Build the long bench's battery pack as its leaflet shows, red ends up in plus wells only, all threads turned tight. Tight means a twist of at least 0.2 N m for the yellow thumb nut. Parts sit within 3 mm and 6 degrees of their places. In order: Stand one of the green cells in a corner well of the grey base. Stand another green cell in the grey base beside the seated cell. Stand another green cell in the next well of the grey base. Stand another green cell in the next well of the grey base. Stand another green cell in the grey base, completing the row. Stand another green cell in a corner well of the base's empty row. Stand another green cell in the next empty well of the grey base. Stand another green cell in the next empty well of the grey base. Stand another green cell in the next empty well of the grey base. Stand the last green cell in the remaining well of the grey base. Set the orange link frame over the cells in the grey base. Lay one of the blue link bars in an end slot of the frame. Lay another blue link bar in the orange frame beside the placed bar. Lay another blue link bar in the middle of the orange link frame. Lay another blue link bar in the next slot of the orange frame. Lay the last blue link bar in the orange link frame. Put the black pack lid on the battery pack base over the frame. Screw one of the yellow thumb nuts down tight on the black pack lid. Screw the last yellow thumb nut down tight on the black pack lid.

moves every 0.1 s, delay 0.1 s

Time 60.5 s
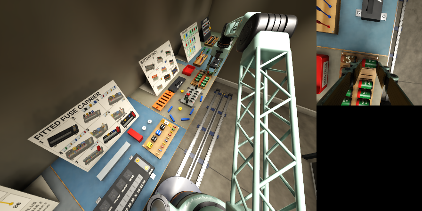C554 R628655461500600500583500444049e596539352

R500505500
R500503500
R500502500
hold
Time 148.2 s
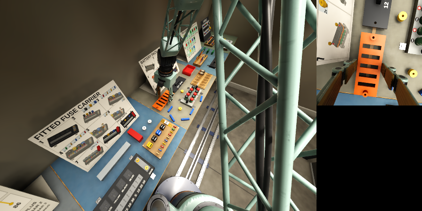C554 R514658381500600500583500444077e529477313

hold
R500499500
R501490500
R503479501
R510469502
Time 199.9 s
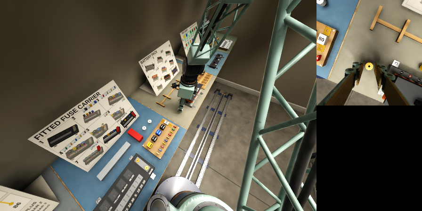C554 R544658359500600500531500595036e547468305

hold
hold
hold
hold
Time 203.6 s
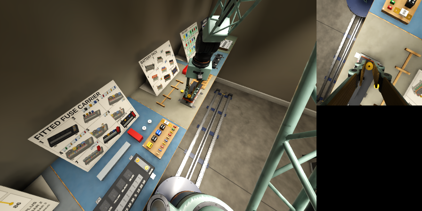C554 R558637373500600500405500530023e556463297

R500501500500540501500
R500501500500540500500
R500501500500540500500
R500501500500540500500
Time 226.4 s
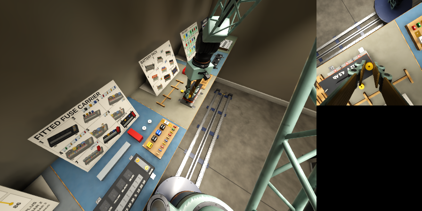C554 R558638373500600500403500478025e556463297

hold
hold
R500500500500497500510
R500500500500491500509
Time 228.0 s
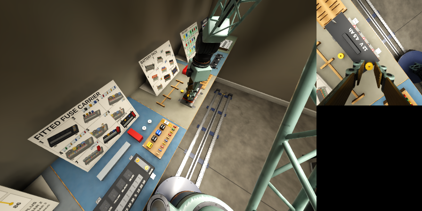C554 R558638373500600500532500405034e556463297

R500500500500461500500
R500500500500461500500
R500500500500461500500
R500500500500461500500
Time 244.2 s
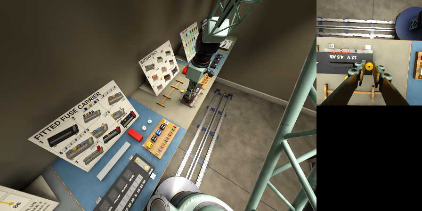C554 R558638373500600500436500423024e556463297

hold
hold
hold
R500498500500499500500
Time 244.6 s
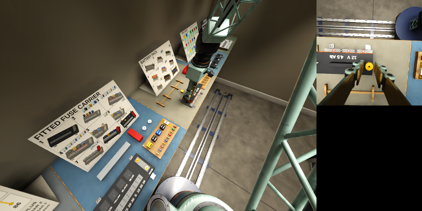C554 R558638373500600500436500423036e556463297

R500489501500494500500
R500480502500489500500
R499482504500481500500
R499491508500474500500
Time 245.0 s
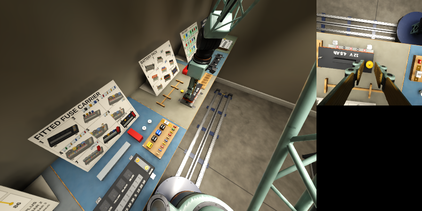C554 R558632374500600500450500413036e556461294

R498496511500468500500
R498496512500464500500
R498496515500462500500
R498498518500462500500
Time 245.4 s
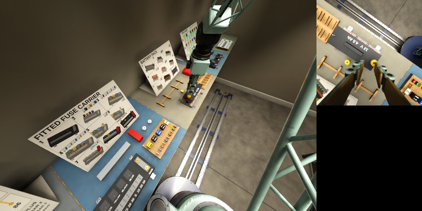C554 R557630379500600500501500400036e555462296

R497500519500461500500
R497500521500461500500
R497500523501461501500
R497500523501461501500
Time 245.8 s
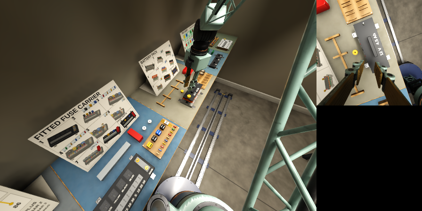C554 R556630388500600499557499418036e555466301

R497501521501461500500
R496503522501461500500
R497509520501462500500
R497519517501462500500
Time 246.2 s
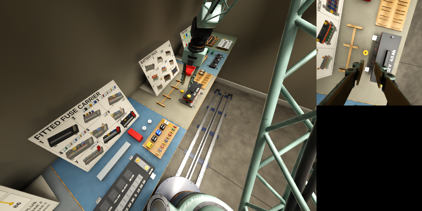C554 R555631398500600499594500465036e554471308

R497528514501463500500
R498531511501464500500
R499529510502469500500
R499524508502475501500
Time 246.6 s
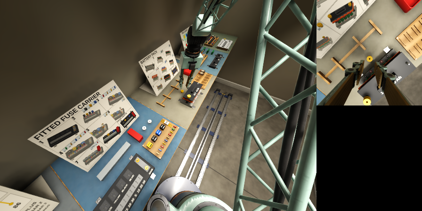C554 R554644403500600499598500518036e553479317

R499520504501481501500
R500517503501487500500
R500509501501493500500
R500503500
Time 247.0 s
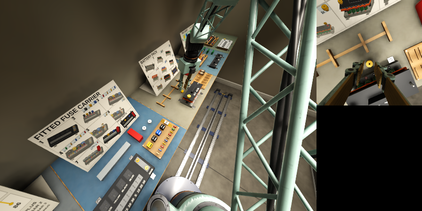C554 R554651405500600499592501539036e554483322

hold
hold
R500507500
R500513499
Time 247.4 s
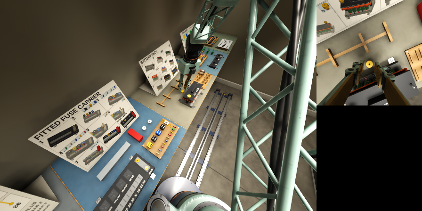C554 R554652405500600500592500539036e554483322

R500516500
R500512500501500499500
R500507500
hold
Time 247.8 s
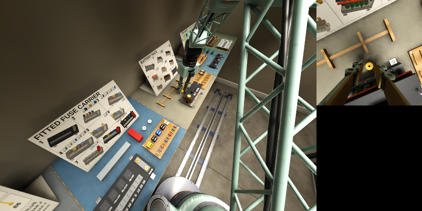C554 R554657405500600500592500539036e553486324

R501500500
hold
R500500500500500500478
hold
R500500500
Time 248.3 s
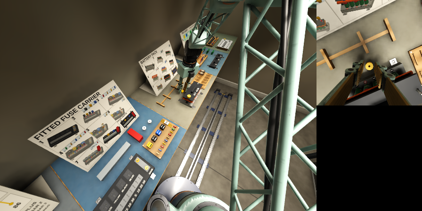C554 R554657405500600500592499539036e553486324

hold
hold
hold
R500498500
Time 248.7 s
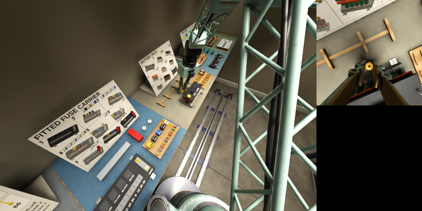C554 R554657405500600500592499539023e553486324

R500489500500496500500
R501478500500490500500
R505472501500483500500
R508470502499477500500
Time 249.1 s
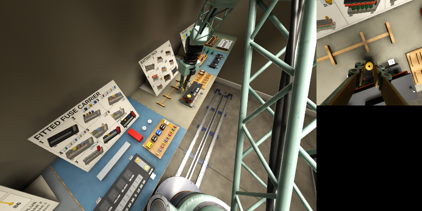C554 R555649405501600501585499552023e554481320

R510468502499471500500
R512466503499468500500
R515472503499466500500
R517481504499466500500
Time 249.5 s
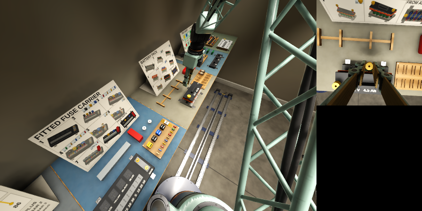C554 R560636406500600500551500586023e557476314

R519491504500466500500
R520497505500466500500
R522500505500466499500
R521501504500466499500
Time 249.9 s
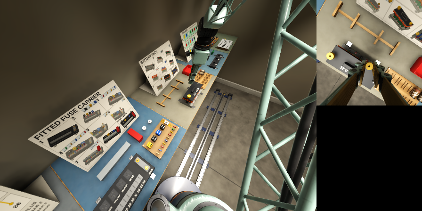C554 R569633408499600499501501600023e562477315

R521500504501466499500
R521499505501466499500
R518497504501466500500
R516496504500466500500
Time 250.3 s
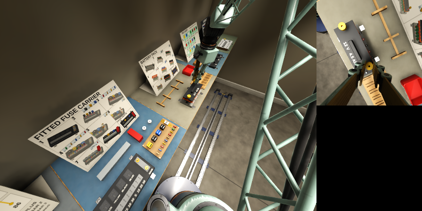C554 R578633410499600500451500587023e566478315

R514494503500467499500
R512493502500469499500
R509493502500472499500
R507496502500477499500
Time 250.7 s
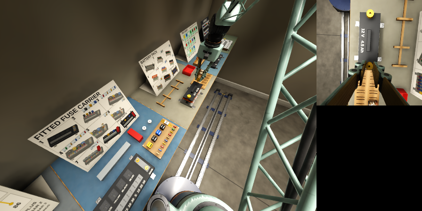C554 R583630411500600500416500555023e569478315

R505505501500484500500
R503512500500490500500
R501510500500495500500
hold
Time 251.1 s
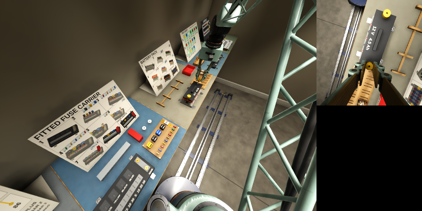C554 R584633411500600500408500539023e570479316

hold
hold
R500501500
R500503500
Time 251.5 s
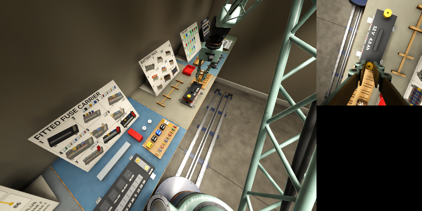C554 R584633411500600500408500539023e570479317

R500505500
R500506500
R500505500
R500505500501499500500
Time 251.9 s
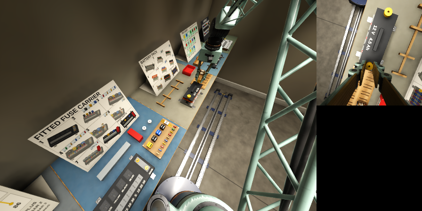C554 R584635411500600500408500539023e570480318

R500505500
R500505500
R500503500
hold
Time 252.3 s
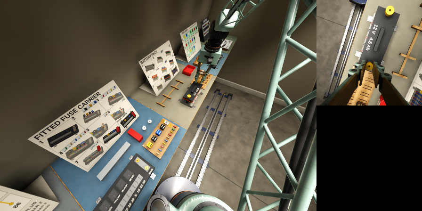C554 R584637411500600500408500538023e570481318

hold
R500501500500518500500
R500501500500535500500
R500501500500540500500
R500501500500540500500
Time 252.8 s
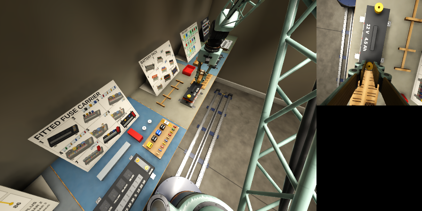C554 R584637411500600500425500567023e570481318

R500501500500540501500
R500501500500540501500
R500501500500539500500
R500501500500539500500
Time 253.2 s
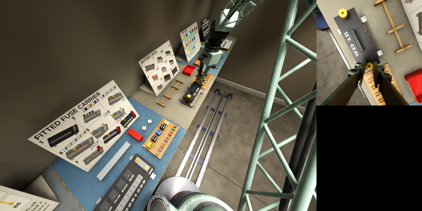C554 R584637411500600500477500597023e570481318

R500501500500540500500
R500501500500540501500
R500501500500540501500
R500501500500540500500
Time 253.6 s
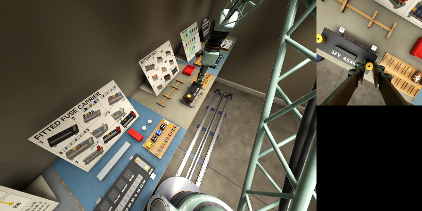C554 R584637411500600500537500593023e570481318

R500501501500539500500
R500501501500539500500
R500501501500540500500
R500501500500540500500
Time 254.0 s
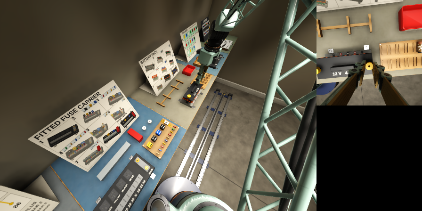C554 R584637411500600500584500555023e570481318

R500501501500539501500
R500501501500539500500
R500501501500540500500
R500501501500540501500
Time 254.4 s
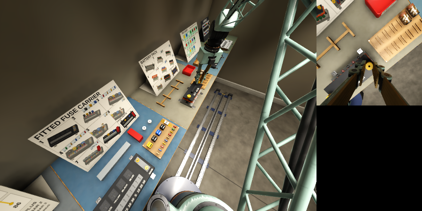C554 R584637411500600500600500497023e570481318

R500501501500539501500
R500501500500539500500
R500501500501540500500
R500501500501539500500
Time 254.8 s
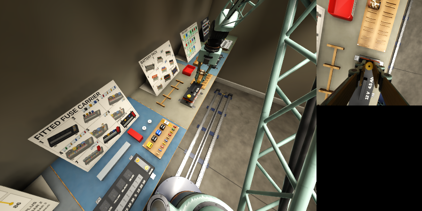C554 R584637411500600500580500440023e570481318

R500501501500539500500
R500501501500540501500
R501501500500540501500
R501501500500539500500
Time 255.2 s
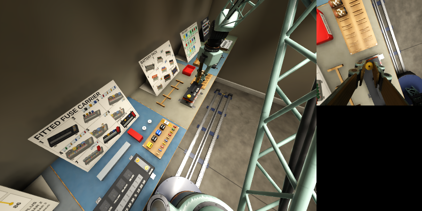C554 R584637411500600500531500405023e570481318

R500501500500539500500
R500501500500539500500
R500501500500540500500
R500501500500540500500
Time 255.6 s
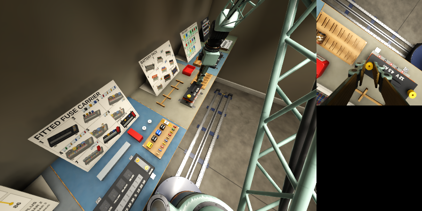C554 R584637411500600500472500404023e570481318

R500501500500540500500
R500501500500539500500
R500501500500539500500
R500501500500539500500
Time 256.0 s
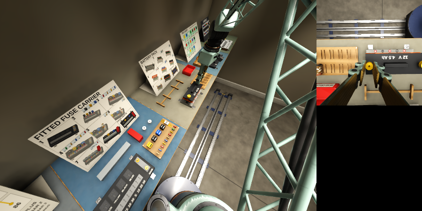C554 R584637411500600500422500438023e570481318

R500501500500540500500
R500501500500537501500
R500501500500523500500
hold
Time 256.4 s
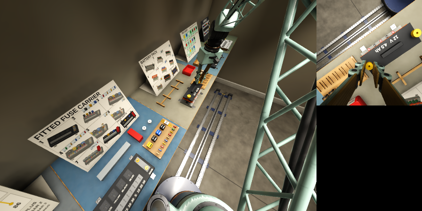C554 R584637411500600500401500489023e570481318

hold
hold
R500501500500496500511
R500501500500491500500
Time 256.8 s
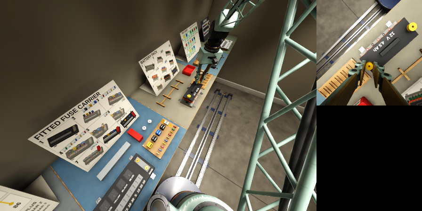C554 R584637411500600500400500491023e570481318

R500501500500478500500
R500500500500466500500
R500500500500461500500
R500500500500461500500
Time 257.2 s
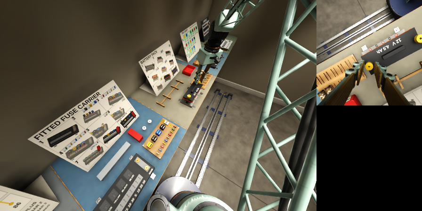C554 R584637411500600500411500454034e570481318

R500500500500461500500
R500500500500461500500
R500500500500461500500
R500500500500461500500
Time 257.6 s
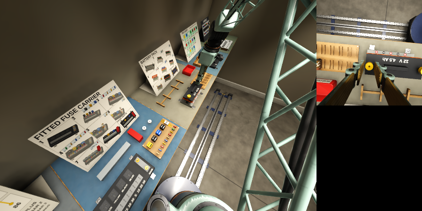C554 R584638411500600500453500412034e570481318

R500500500500461500500
R500500500500461500500
R500500500500461500500
R500500500500461500500
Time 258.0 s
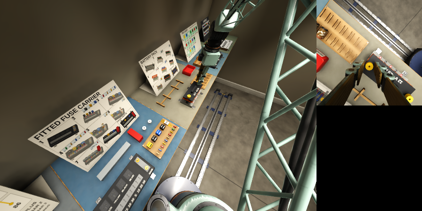C554 R584638411500600500511500401034e570481318

R500500500500461500500
R500500500500461500500
R500500500500461500500
R500500500500461500500
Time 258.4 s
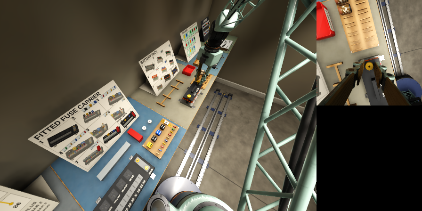C554 R584638411500600500566500425034e570481318

R500500500500461500500
R500500500500461500500
R500500500500460500500
R500500500500461500500
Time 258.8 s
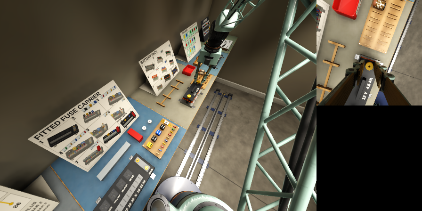C554 R584638411499600500597500476034e570481318

R500500500500461500500
R500500500501461500500
R500500500501461500500
R501499500500461499500
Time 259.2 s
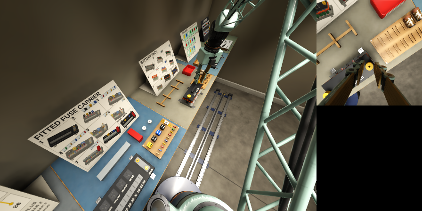C554 R584638411499600500594500535034e570481318

R500500500500461499500
R500500500500461500500
R500500500500461500500
R500500500500461500500
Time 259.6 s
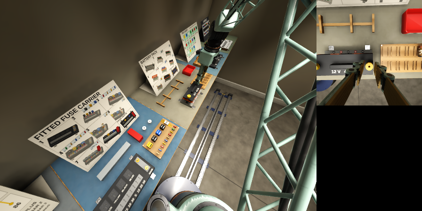C554 R584637411500600500557500582034e570481318

R500500500500461500500
R500500500500461500500
R500500500500461500500
R500500500500461500500
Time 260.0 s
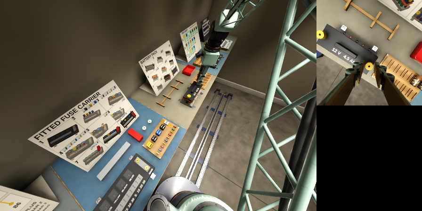C554 R584637411500600500500500600034e570481318

R500500500500461500500
R500500500500461500500
R500500500500461500500
R500500500500461500500
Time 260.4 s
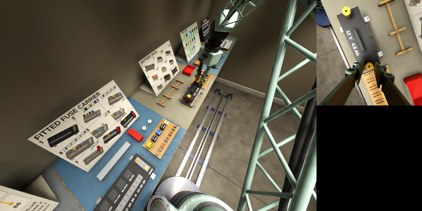C554 R584637411500600500443500582034e570481318

R500500500500461500500
R500500500500463500500
R500500500500477500500
hold
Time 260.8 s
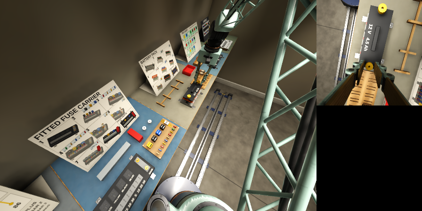C554 R584637411500600500408500540034e570481318

hold
hold
R500500500501504500480
R500500500500509500500
